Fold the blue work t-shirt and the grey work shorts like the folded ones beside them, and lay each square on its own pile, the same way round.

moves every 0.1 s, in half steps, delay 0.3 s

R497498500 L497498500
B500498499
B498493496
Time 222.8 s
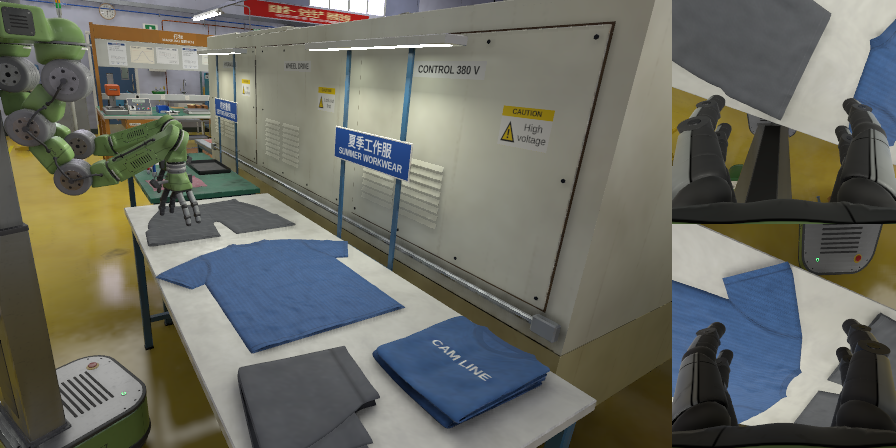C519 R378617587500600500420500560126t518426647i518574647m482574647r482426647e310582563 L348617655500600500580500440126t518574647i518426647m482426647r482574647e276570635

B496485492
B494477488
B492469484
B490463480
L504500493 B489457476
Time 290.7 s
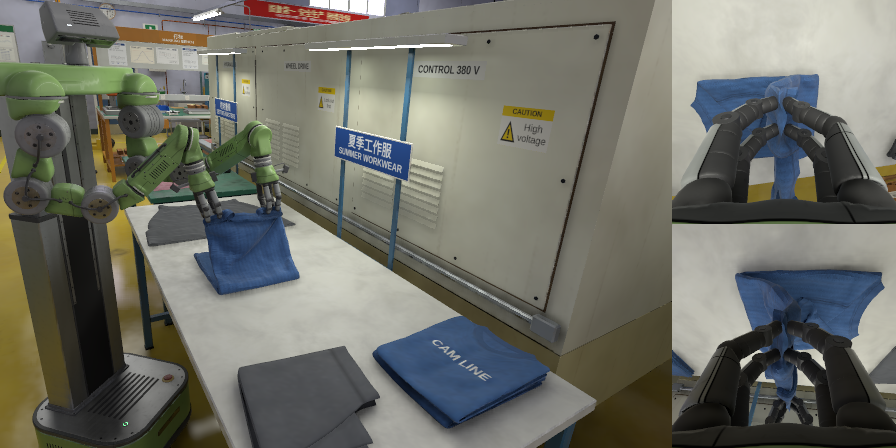C519 R408612576527596503449511585002t519492646i518510646m482505646r482489646e335598548 L452612602520598493551484415001t518504646i518487647m482489648r482507647e373587623

hold
hold
R488512514499500502500 L488512514500500500500
R481528526500500503500 L481526526502500501500
R478534531500500503500e490516505 L478534531500500503500
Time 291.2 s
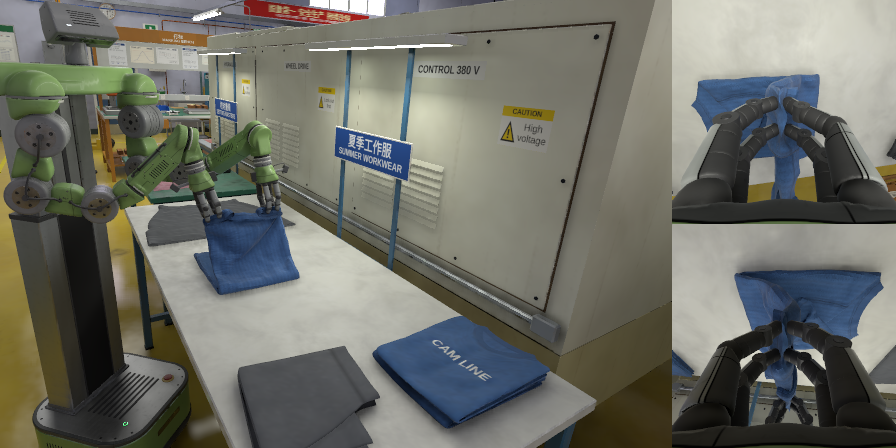C519 R408612576527596503449511585002t519492646i518510646m482505646r482489646e335598548 L452612603520598493551484415001t518504646i518487647m482489648r482507647e373587623

R480534530499500504500e487508502 L480534530500500503500
R481536528499500504500e489506504 L481534528502500504500
R479536527500500503500e487508502 L481534526
R479534527500500503500e489508501 L482534527502500504500
R481532526500500503500e490506502 L482534527
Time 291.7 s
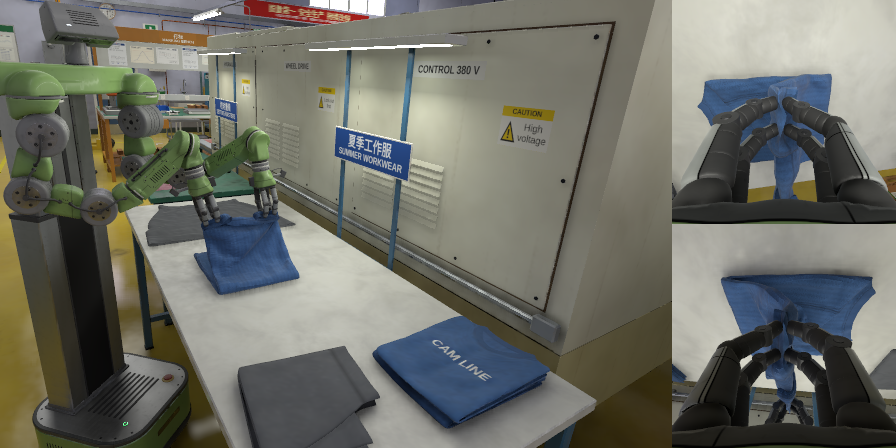C519 R405618582525597503449511585002t519492646i518510646m482505646r482489646e332600549 L448618609518598493551485415001t518504646i518487647m482489648r482507647e369591626

R481534526500500506500 L481534526502500501500
R482534527 L481534526503500503500
R482534527500500503500 L481534526502500504500
R482534524499502504500 L484534525
R482534524 L484534525500500503500
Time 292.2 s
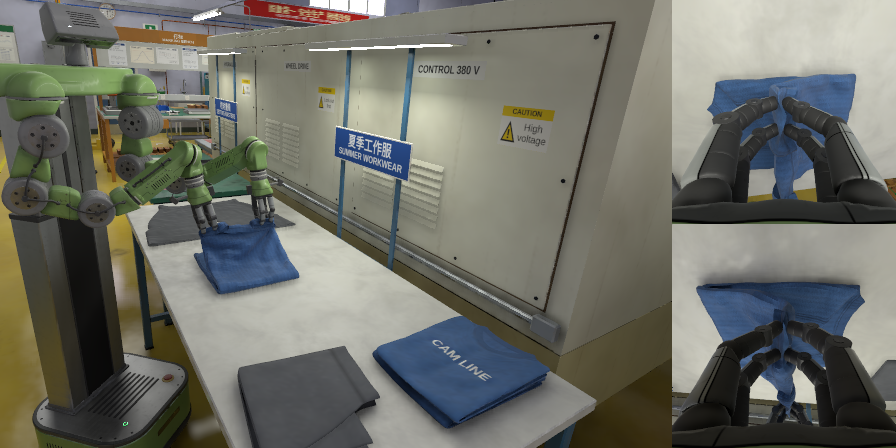C519 R400628589521598502449509585002t519492646i518510646m482505646r482489646e330602550 L444628616515599495551487415001t518504646i518487647m482489648r482507647e364597629

R483534523499500504500 L483534523502500504500
R483536523499500504500 L483534523
R485534524498500506500 L483532523500500503500
R483534523496500507500 L483534523499500504500
R485534521496500507500 L486534522499500504500
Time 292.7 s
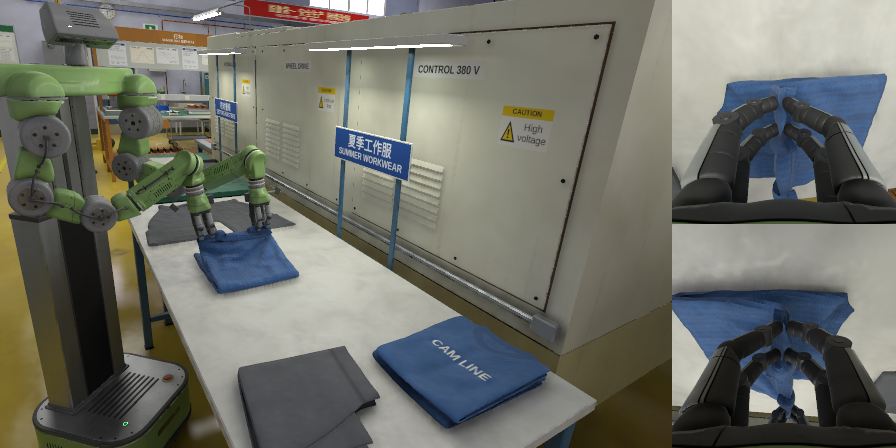C519 R396638596517598501449508586002t519492646i518510647m482505646r482489646e329607552 L440637623512599495552490415001t518504646i518487647m482489648r482507647e360601631

R486534522495500506500 L486534520497500503500
R486534522495500506500 L485532521497500503500
R486534520495500506500 L485534521499502504500
R484534518496500507500 L486534520499500504500
R486534520498500506500 L487534518499500504500
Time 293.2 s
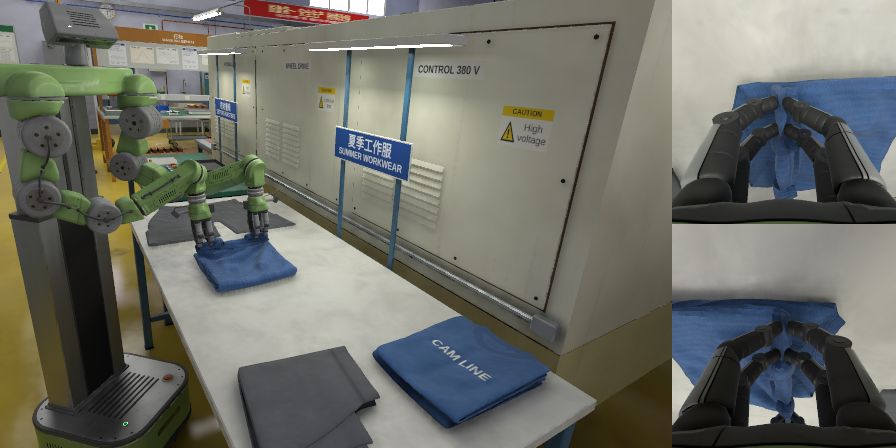C519 R392647602511599497449508585002t519492646i518510647m482505646r482489646e330609555 L437647629509599494552491415001t518504646i518487647m482489648r482507647e357605633

R487532518496500505500 L487530518
R491520511 L491518511
L495506503500500500500
hold
L498498499
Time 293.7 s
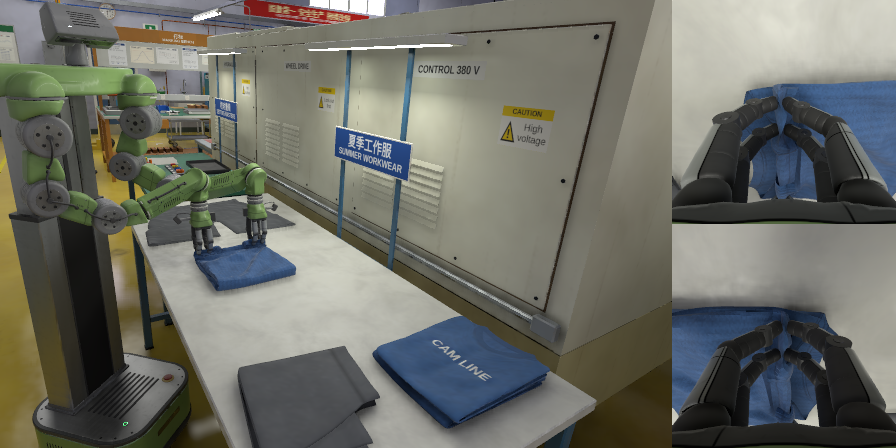C519 R389657608505600493448509585002t519492646i518510647m482505646r482489646e332611559 L433656634505600493552491415001t518504646i518487647m482489648r482507647e355608634

L498498499500500500500
L498498499
R498500499
hold
R498500499
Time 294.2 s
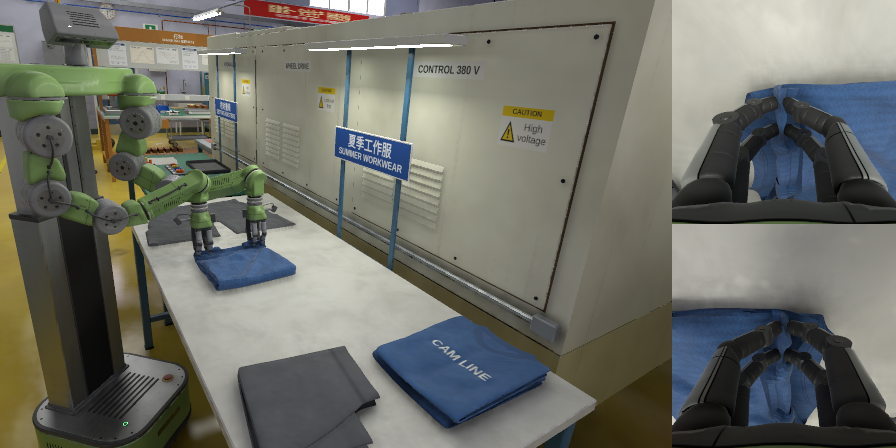C519 R389657608505600493448509585002t519492646i518510647m482505646r482489646e332611560 L433657635505600493552491415001t518504646i518487647m482489648r482507647e354608634

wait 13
Ri500464476m500466476r500535478 Lt500475484i500538476m500540474r500463474
R498500499502502501500t500512493i500478488m500481488r500521489 Lt500489492i500524487m500525485r500478486
Rt500483501i500511500m500515500r500489500 L498498499502500501500t500519501i500492499m500491498r500512499
R498498499502500501500t500466501i500535501m500539501r500466501 Lt500538501i500468500m500467499r500538500
Rt500465501i500542500m500544500r500460500 L498498499t500538501i500461500m500461499r500543499
R498498499502500501500t500471499m500535500 L498498499502500501500t500531499i500467500m500467500r500536499
Rt500487499i500515499m500515499r500486499 Lt500513499i500485499m500485499r500516499
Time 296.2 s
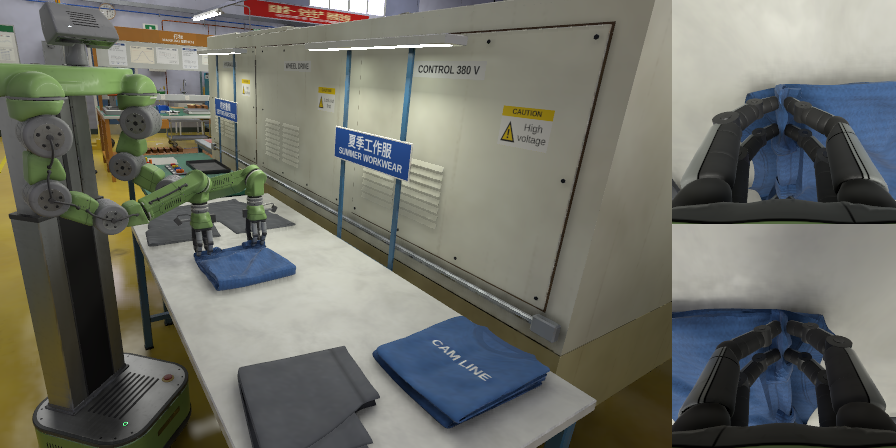C519 R389658608504600493449508585003t519490646i518509646m482507646r482489646e332611560 L433657635504600493552492415004t518508646i518488646m482489647r482508646e355608634

R498498499502500501500i500504500r500497500 L497498497503500500500i500496500m500496500r500504500
L496498499503500500500i500501500
R497498500503500500500i500499500 L497498500502500501500t500499500i500501500r500498500
R497498500504500501500 L498498499502500501500r500499500
L498498499503500503500
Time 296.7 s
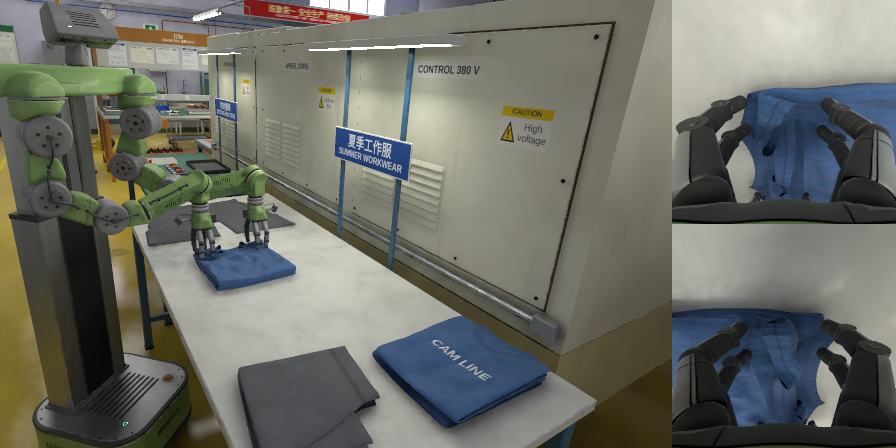C519 R389657608503600494448507585082t519452647i518549647m482549647r482451646e333611559 L433657635504600494552493415082t518549647i518451646m482451646r482550646e355608634

R497500497502500501500
R497500497502500501500 L498498499503500500500
R498498499502500501500 L497498500503500500500
R497498500502500501500
R497498500504500501500 L498498499502500501500
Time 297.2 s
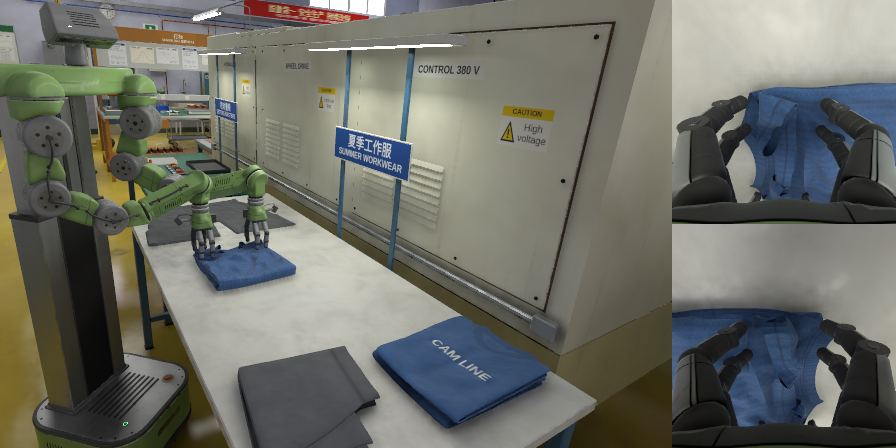C519 R389657608502600496448504585081t519452647i518548647m482549647r482452647e333611559 L433657635502600496552496415080t518548647i518452646m482452647r482548647e356607634

hold
L498498499502500501500
R498498499502500501500 L497498500502500501500
L496498499502500501500
L497498497503500500500
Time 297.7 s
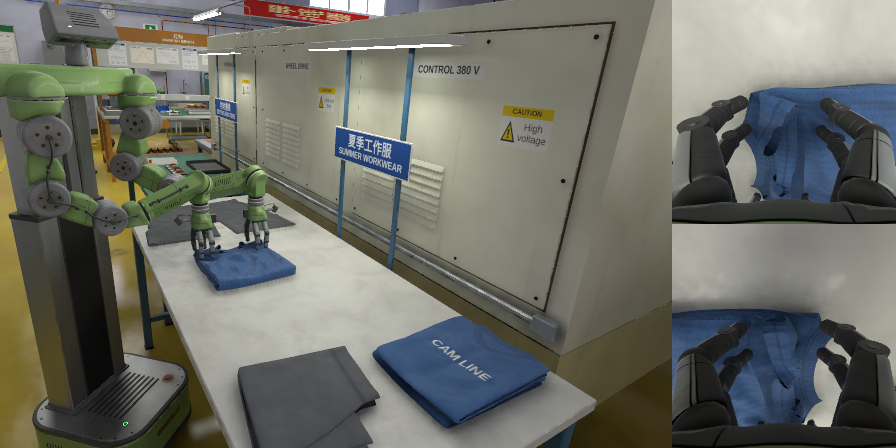C519 R389657609501600499448502585081t519452647i518548647m482549647r482452647e333612558 L433657635501600498552498415080t518548647i518452646m482452647r482548647e356607634

R498500499502500501500
L498498499502500501500
hold
hold
hold
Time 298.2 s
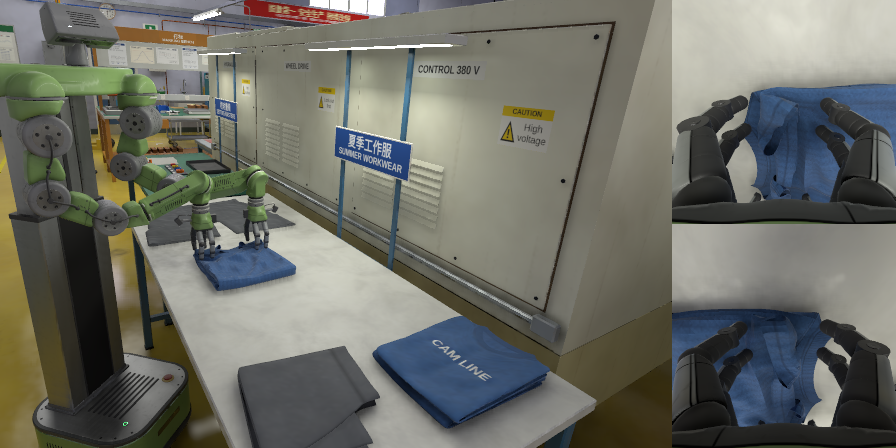C519 R389657609500600500448500586081t519452647i518548647m482549647r482452647e333612558 L433657635501600500552499415080t518548647i518452646m482452647r482548647e356607634

hold
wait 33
R496494502507500504500 L496494502507500504500
R492490506516500509500 L493490505516500509500
R491492508519500511500 L492490509519500511500
R491496508516500511500 L491494511516500511500
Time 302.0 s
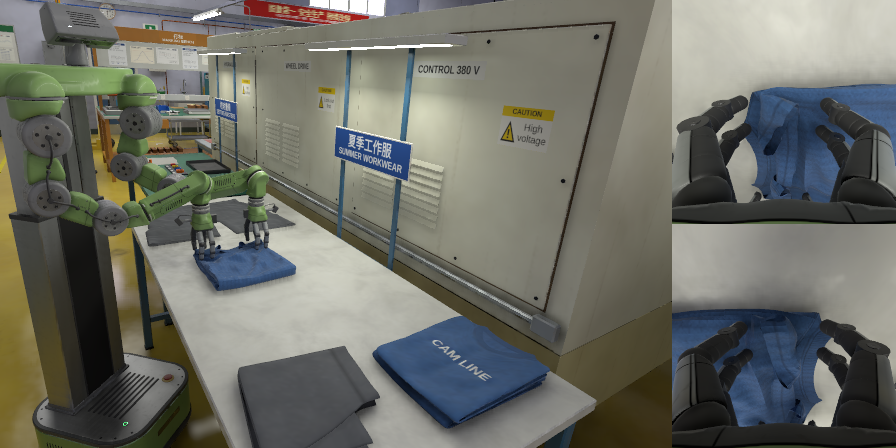C519 R389657609500600500448500586081t519452647i518548647m482549647r482452647e333612558 L433657635500600500552500415080t518548647i518452646m482452647r482548647e357607634

R490496512513500509500 L490496512513500509500
R489496516512500508500 L487498515512500508500
R487498518510500506500 L484498518510500506500
R484500518510500506500t500501500 L486498520510500506500
R483500520509500505500 L485498521510500506500
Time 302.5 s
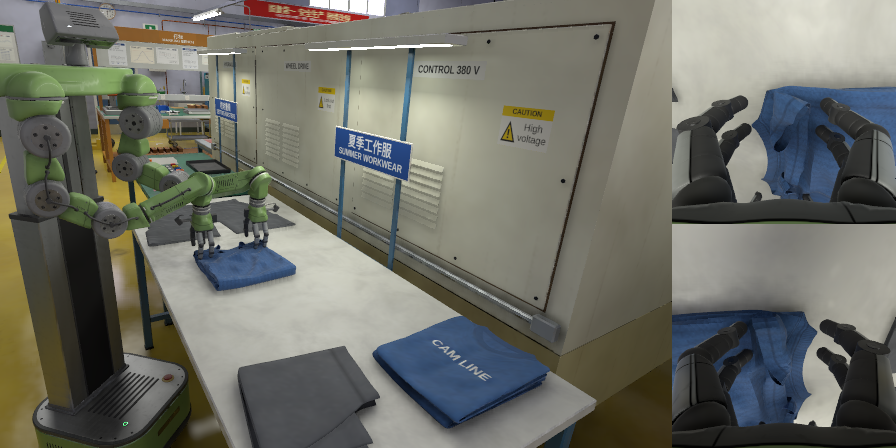C519 R387656612491599514449484584081t519452647i518548647m482549647r482452647e334613556 L431655638492599514551516416080t518548647i518452646m482452647r482548647e360603632

R483498520509500505500 L486496520509500505500
R485498521509500505500e497498500 L483498520507500504500
R485498521507500504500 L483498523507500504500
R483498523507500504500 L483498523506500502500
R483498523506500502500 L483498523506500502500
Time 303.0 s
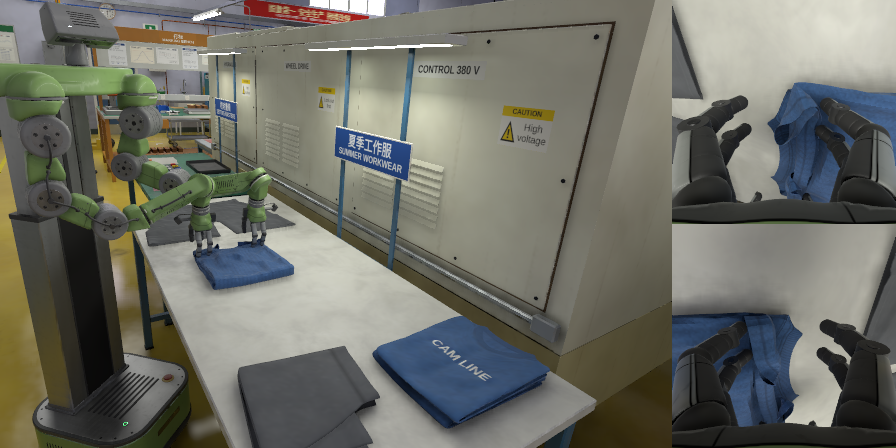C519 R384656617486597522450474583081t519452647i518548647m482549647r482452647e334614557 L428655644486596522550526417080t518548647i518452646m482452647r482548647e359601632

R483498523506500502500 L483496523507500504500
R482498521506500502500 L482496521506500505500
R482496521505500504500 L483496523505500504500
R482494524505500504500 L482496524503500503500
R483494523506500502500 L483494523504500501500
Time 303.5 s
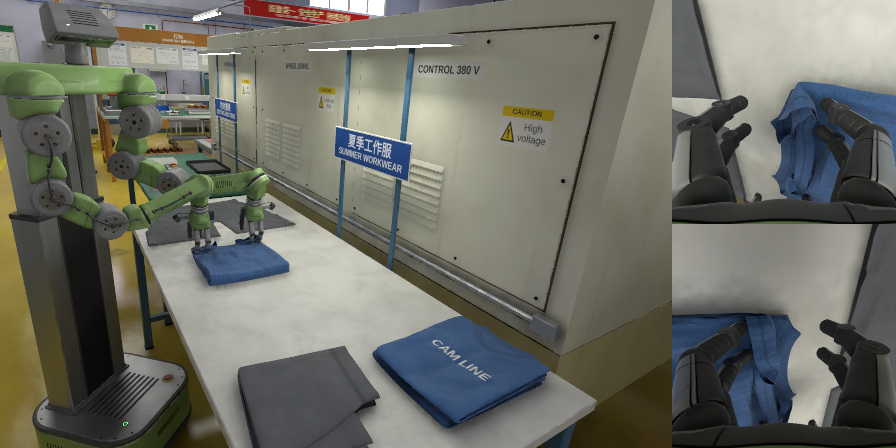C519 R380655624483595528451468581080t519452647i518548647m482549647r482452647e333614558 L424655651483595528549532419080t518548647i518452646m482452647r482548647e357601633

R487490518506500502500t499500499 L486488517504500501500
R491480511502500501500 L491480511
R493470505498500499500 L493470505498500499500
R496458502497500497500t500500501 L496458502
R496452502497500497500t501500501 L496452502497500497500e502486501
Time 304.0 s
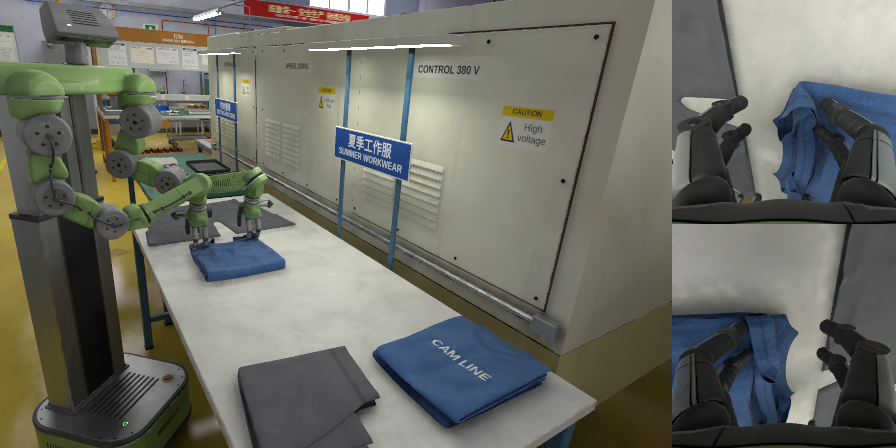C519 R376654630481593531452463579080t518452647i518548647m482549647r482452647e333615559 L420653657481593531548536420080t518548647i518452646m482452647r482548647e355600634

R497466500 L497464500
hold
R498500499
hold
hold
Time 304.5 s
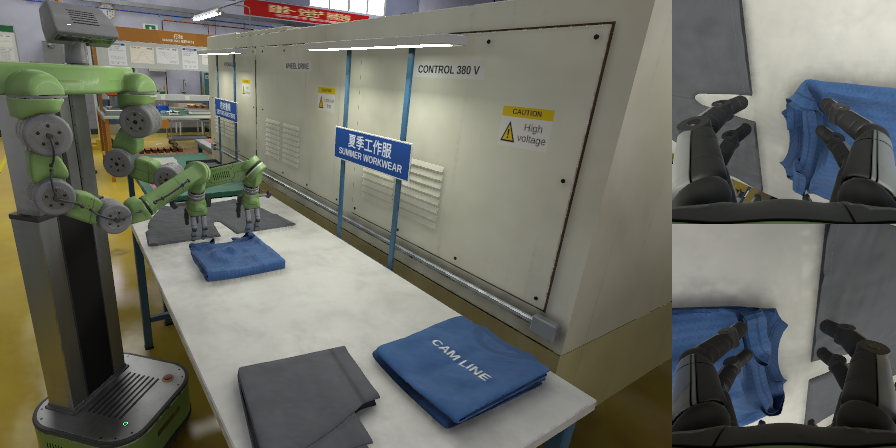C519 R375645631482594530451465580080t518452647i518548647m482549647r482452647e334611561 L419644658483594529549534420080t518548647i518452646m482452647r482548647e354596634

hold
R511498475495500496500t500504500i500496500m500495500r500504500 L508500472494500498500t500496500i500505500m500504500r500495500
R525500453490500494500t500509500i500490500m500490500r500510500 L519500448491500495500t500491500i500510500m500510500r500490500
R531504445488500492500t500511500i500488500m500488500r500512500 L524502439490500494500t500489500i500512500m500512500r500488500
R530506449488500492500t500510500i500488500m500488500r500512500 L523506443488500492500t500491500i500512500m500512500r500488500
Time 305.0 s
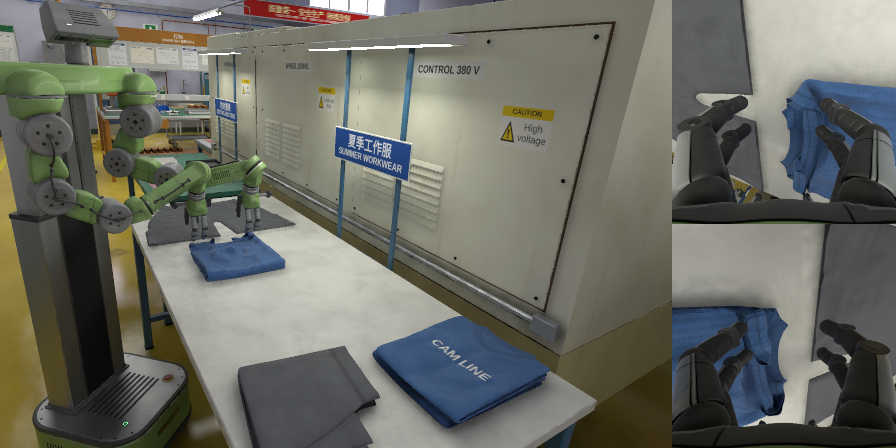C519 R375645631482594530451465580080t519452647i518548647m482549647r482452647e334611561 L419644658483594529549534420080t518548647i518452646m482452647r482548647e354596634

R526508457488500492500t500511500i500488500m500488500r500512500 L519508450488500492500t500489500i500512500m500512500r500488500
R521510463488500492500t500503499i500496499m500496499r500504499 L515510458488500492500t500497500i500504500m500504500r500496500
R516510469488500492500t500512497i500483496m500483496r500517496 L511510465488500492500t500488497i500517496m500517496r500483496
R511512475488500492500t500504500i500497500m500497500r500503500 L508512472488500492500t500497500i500503500m500503500r500497500
R507516482488500492500t500508499i500490498m500490498r500510498 L506514481488500492500t500493498i500509498m500510498r500491498
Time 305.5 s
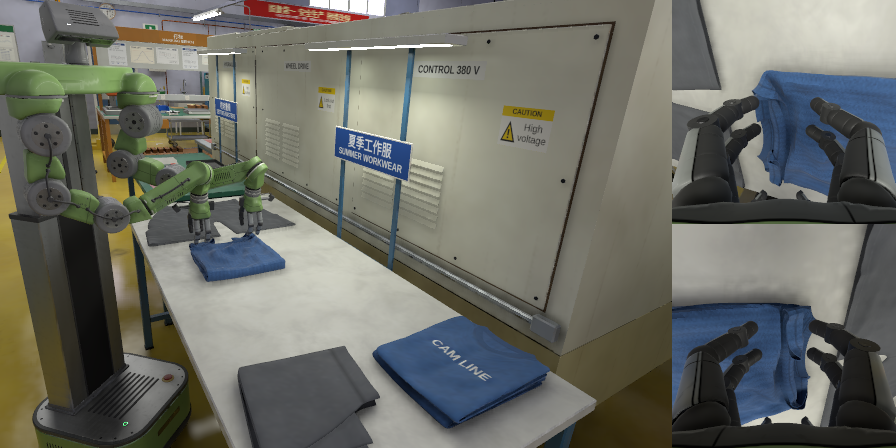C519 R383646618488597520450476583053t519465647i518534647m482534647r482466647e335609558 L425646644487597520550524417053t518535647i518466646m482465647r482534647e357598632

R503518490490500494500t500515496i500480494m500480494r500520494 L502516489489500491500t500486497i500518495m500518495r500482495
R501524496494500495500t500499501i500503501m500503501r500497501 L500522494t500500501i500497501m500498501r500503501
R497530500 L497532500t500504502m500493502
R497536500t500490503 L499536502
R497536500 L497536500
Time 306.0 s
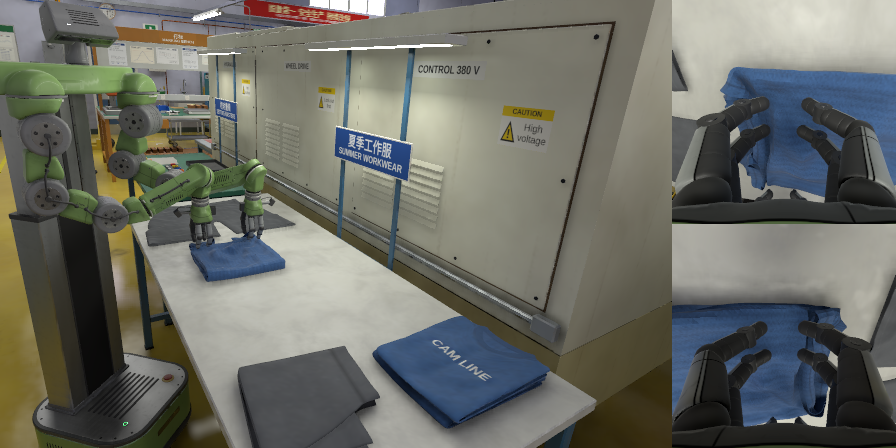C519 R387650613494599510448488585027t519477645i518520644m482520644r482480644e334609558 L428650637494599510551512415029t518524645i518479644m482479644r482521644e356603632

R497530500 L497528500
R497520500 L497520500
R497510497
L497502497
hold
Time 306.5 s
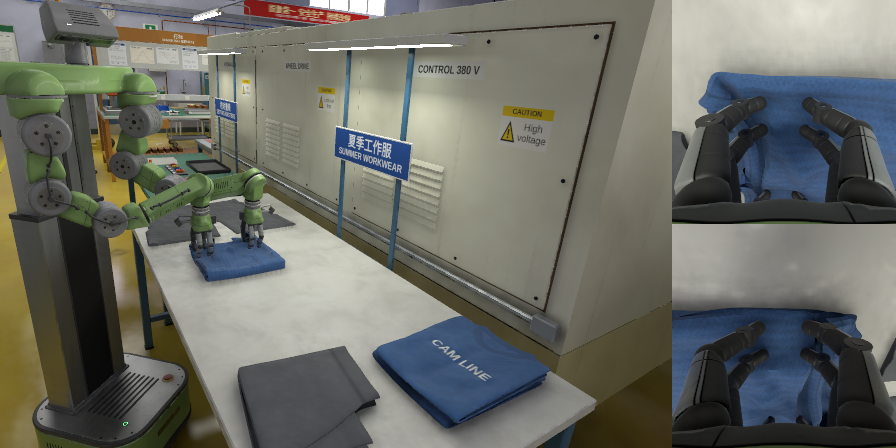C519 R386659613495599509448489585040t519472647i518528646m482528646r482472646e333613557 L428659637494599510552511415039t518528647i518472646m482473646r482528646e355608633

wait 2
Rr500499501
R497502500t499495500i500505500m500504500r500494501 L497500500t500505499i500496500m500496500r500505500
R495502503502500501500t499488500i500512500m500510500r500487501 L493500505t500512499i500490500m500490500r500512500
R492502506t499480500i500519500m500515501r500479500 L492500509t500519499i500485500m500485500r500519500
R492502506t500474499i500526499m500520500r500472499 L493500508t500525499i500482500m500482500r500526499
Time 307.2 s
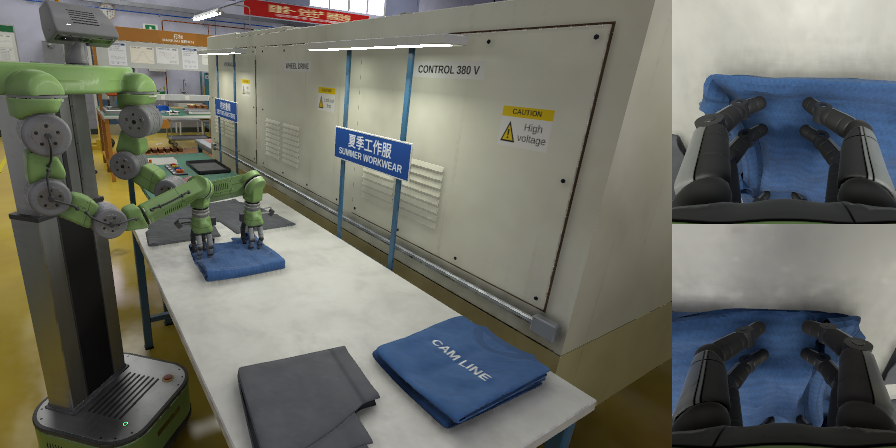C519 R386660613495599509448489585040t519472647i518528646m482528646r482473646e333613557 L428660637495599509552511415040t518528647i518472646m482472646r482528646e354608633

R493504505t500470497i500528498m500521500r500467497 L496500505t500528498i500481500m500481500r500530498
R495504503499500502500t501469496i500521499m500519500r500465495 L495500503500500500500t500529497i500481500m500481500r500532496
R495504503t501469494i500514500m500518500r500466493 L495500503t500528495i500481500m500481500r500532494
R495504503500500500500t501475493i500512501m500518500r500469491 L495500503500500500500t500524494i500481500m500481500r500530492
R493502502500500500500t500488497i500510501m500515499r500476491 L496500505t500512498i500484500m500484500r500524492
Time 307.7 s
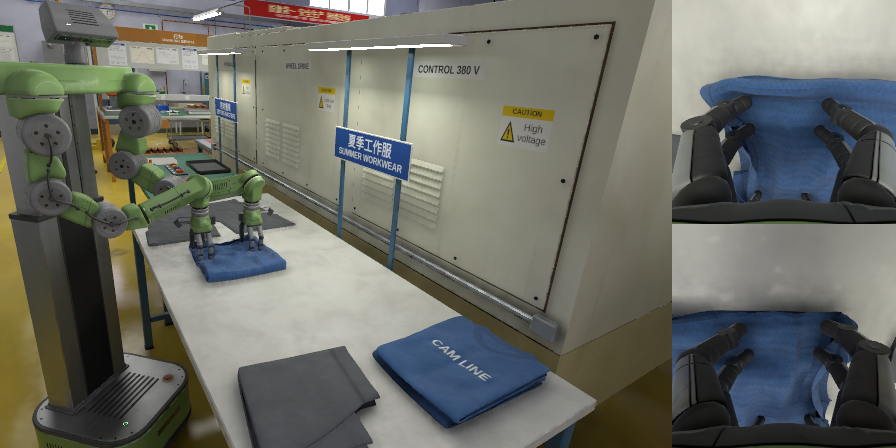C519 R385660615495599510448489585090t518447646i518553646m482547647r482449646e333613558 L426660639495599509552511415085t518554645i518454647m482454647r482551646e354609633

R492500503t500497501r500488496 L496498505498500499500t500503501r500513496
R493498505500500500500t500504504m500504500r500498501 L493498505t500496504r500502501
R493498505t500509505r500507505 L493498505t500492505m500499500r500487508
R493498505498500499500t500512506r500511507 L493498505t500490505r500482509
R495500506t500512505r500515508 L495498506500500500500t500491504r500484507
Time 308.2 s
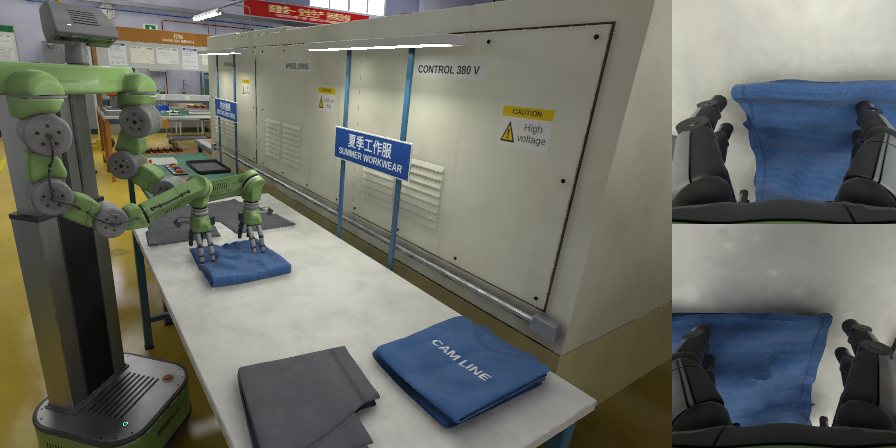C519 R384661616495600508448490585126t519414640i518574646m482573646r482406636e332613559 L426660640495600508552510415126t518585641i518427647m482427647r482593637e352609633

R495500506t500510504r500512505 L495500506t500493503r500489503
R495502503t500507503r500509502 L495500506500500500500t500495502r500492501
R493502505r500509501 L493500505
R493502505500500500500t500503502r500508500 L495500503500500500500t500497501
R493502505r500507501 L495500503498500499500
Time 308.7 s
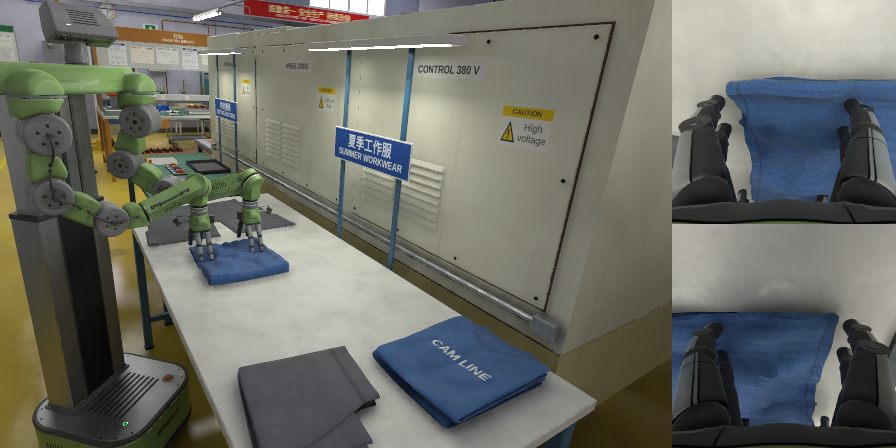C519 R384660618496600507448492585126t519425646i518574647m482574647r482420646e333613560 L425660642496600507552508415126t518575646i518426647m482426647r482576646e351609634

R493502505t500502501 L495500506t500499500r500498501
R493502505500500500500 L495500506r500499501
R493502505 L493500505500500500500t500501500
R493502505t500501500r500502501 L493500505t500501500r500500501
R493502505r500501502 L493500505500500500500
